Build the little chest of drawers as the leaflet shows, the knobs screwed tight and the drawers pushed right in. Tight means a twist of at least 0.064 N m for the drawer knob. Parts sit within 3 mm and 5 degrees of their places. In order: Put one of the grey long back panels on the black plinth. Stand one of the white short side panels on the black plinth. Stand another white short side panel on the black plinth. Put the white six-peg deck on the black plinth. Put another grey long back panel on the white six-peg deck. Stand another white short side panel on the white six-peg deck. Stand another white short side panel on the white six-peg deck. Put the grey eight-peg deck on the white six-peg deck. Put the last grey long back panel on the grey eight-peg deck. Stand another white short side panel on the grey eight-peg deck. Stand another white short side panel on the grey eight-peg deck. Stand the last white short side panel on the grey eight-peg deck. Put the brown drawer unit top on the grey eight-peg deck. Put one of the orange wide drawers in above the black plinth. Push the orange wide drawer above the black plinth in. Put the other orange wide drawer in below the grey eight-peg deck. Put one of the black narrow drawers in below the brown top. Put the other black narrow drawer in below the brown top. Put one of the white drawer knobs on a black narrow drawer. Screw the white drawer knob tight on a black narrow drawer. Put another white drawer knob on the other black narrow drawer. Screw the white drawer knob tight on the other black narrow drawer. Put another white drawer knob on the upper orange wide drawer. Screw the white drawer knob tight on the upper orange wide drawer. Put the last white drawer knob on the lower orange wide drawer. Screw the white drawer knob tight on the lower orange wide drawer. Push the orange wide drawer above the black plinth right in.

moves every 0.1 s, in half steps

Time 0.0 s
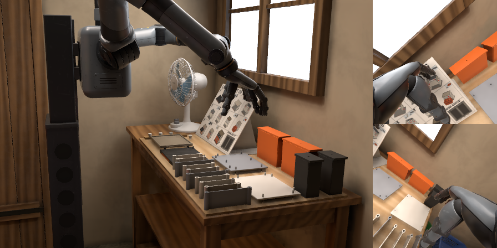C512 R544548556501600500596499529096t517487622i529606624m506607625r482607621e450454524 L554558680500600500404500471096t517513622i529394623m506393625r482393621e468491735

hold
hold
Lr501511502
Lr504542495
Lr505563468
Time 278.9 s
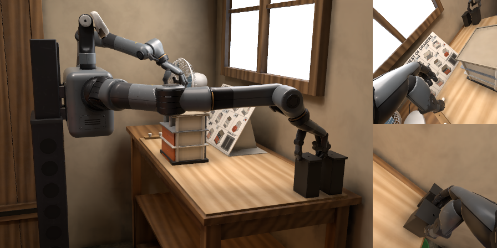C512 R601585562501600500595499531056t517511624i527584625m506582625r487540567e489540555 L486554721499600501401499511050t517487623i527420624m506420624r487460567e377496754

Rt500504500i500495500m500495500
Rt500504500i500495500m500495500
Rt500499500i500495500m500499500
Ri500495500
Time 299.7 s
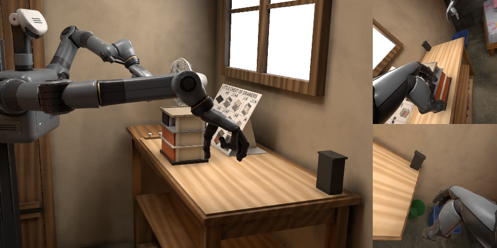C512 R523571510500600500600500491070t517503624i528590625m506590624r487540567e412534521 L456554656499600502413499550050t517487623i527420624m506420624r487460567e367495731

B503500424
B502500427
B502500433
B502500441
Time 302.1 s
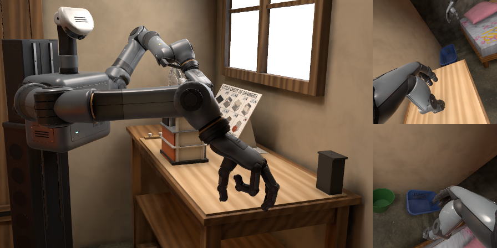C512 R531570438501600500593499462070t517503624i528590625m506590624r487540567e425534480 L511554598500600502432499574050t517487623i527420624m506420624r487460567e452496694

R505502503 L503502503 B507500540
R507504504 L505504503 B510500551
R505500503 B512501560
R502498502 B513501566
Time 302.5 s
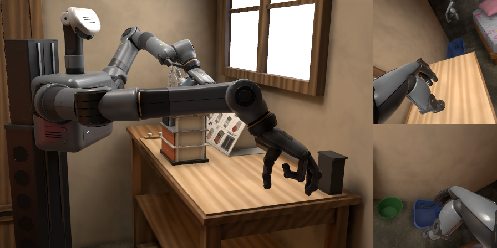C512 R561571462501600500597500477070t517503624i528590625m506590624r487540567e446534486 L515554616500600502421499562050t517487623i527420624m506420624r487460567e442496701

L500500502 B514501571
R500498502 L500500502 B515501575
R502500502500498500500 B515501578
L500500502 B515501578
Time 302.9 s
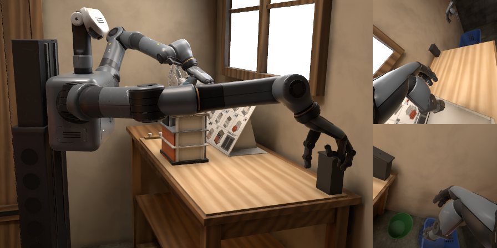C512 R594571503500600500600500501070t517503624i528590625m506590624r487540567e476534500 L514554643499600502410499543050t517487623i527420624m506420624r487460567e424496709

B515501576
B514501571
R498498498 B513501565
B512501557
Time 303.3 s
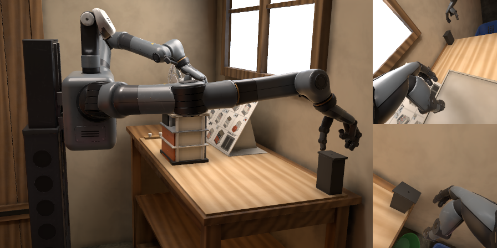C512 R616571547500600500598500522070t517503624i528590625m506590624r487540567e502534520 L509554667499600501403499523050t517487623i527420624m506420624r487460567e406497712

B510501548
R498500498 B507501537
R499500496 L500498498 B505500525
R497498493 L499498496 B503500513
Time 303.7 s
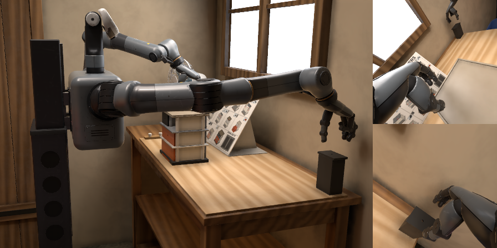C512 R623571569500600500595500531070t517503624i528590625m506590624r487540567e514534533 L504554678499600501401499513050t517487623i527420624m506420624r487460567e396496713

R499500494500502500500
L501500496
hold
hold
hold
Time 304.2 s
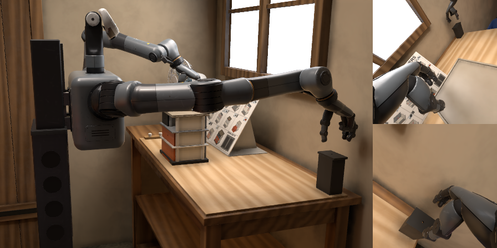C512 R623571569500600500595500531070t517503624i528590625m506590624r487540567e515534533 L504554678499600501401499512050t517487623i527420624m506420624r487460567e396496712

R494506499
R490514498
R492520498
R498520500
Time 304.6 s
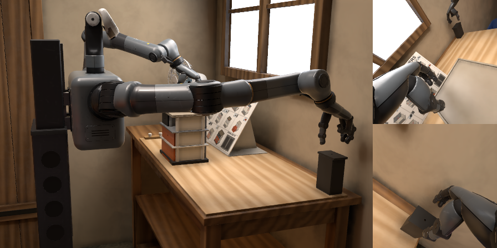C512 R622573569500600500595500531070t517503624i528590625m506590624r487540567e514535531 L504554678499600501401499512050t517487623i527420624m506420624r487460567e396496712

hold
R500504500
R500500500
hold
R500500500
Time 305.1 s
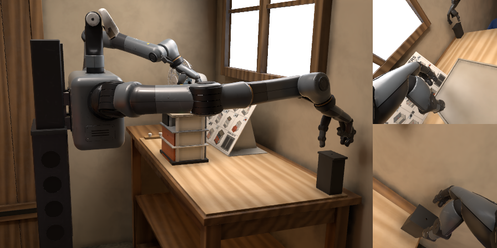C512 R622575569500600500595500531070t517503624i528590625m506590624r487540567e514535531 L504554678499600501401499512050t517487623i527420624m506420624r487460567e396496712

R500510500500498498500
R500524500
R500532500
R500534500502500500500
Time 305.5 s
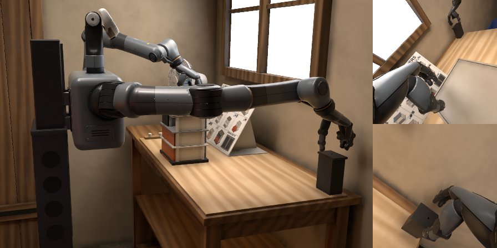C512 R622579569501600500595499532070t517503624i528590625m506590624r487540567e514537530 L504554678499600501401499512050t517487623i527420624m506420624r487460567e396496712

R500530500
R500526502
R500516502
hold
